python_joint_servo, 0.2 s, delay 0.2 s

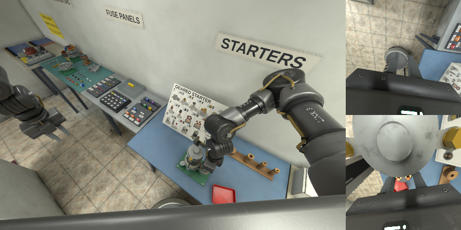R joints 82 22 -123 130 -66 -28 136, 318 -182 133, 0 0 -100, 85 -52 0, 43. L joints -47 126 25 119 -55 9 10, 422 441 301, 0 0 -100, 72 -69 0, 26. Torso joints 937. Base. Camera 124 -4 777, 63 -4 -78, -6 -100 0
right.servo_j([1.437, 0.378, -2.142, 2.275, -1.144, -0.486, 2.375])
right.gripper.move(0.043)
left.servo_j([-0.818, 2.206, 0.439, 2.074, -0.956, 0.150, 0.173])
left.gripper.move(0.026)
torso.move(0.937)
base.move(0.000, 0.000, 0.000)

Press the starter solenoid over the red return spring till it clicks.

right.servo_j([1.411, 0.384, -2.146, 2.244, -1.130, -0.496, 2.340])
right.gripper.move(0.034)
left.servo_j([-0.819, 2.210, 0.441, 2.068, -0.956, 0.156, 0.172])
torso.move(0.936)
